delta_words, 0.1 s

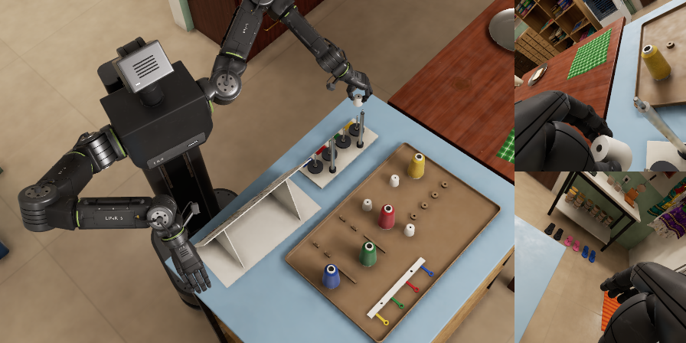R -297 1368 573, 0 100 0, 49 0 -87, 81, tips 13 -10 103, 18 89 104, 3 90 105, -11 90 102, -24 88 86. L 177 1551 1244, 0 100 0, -99 0 11, 22, tips 13 -21 104, 21 -55 106, 6 -56 105, -9 -35 47, -18 -35 43. Base. Camera 1763, -9 84 53, 99 11 0

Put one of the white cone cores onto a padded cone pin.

R right 0 L left 1 down 23 tipaway 0 close 15t501489497i499506499m500506498r500500500l500500500 B500500500
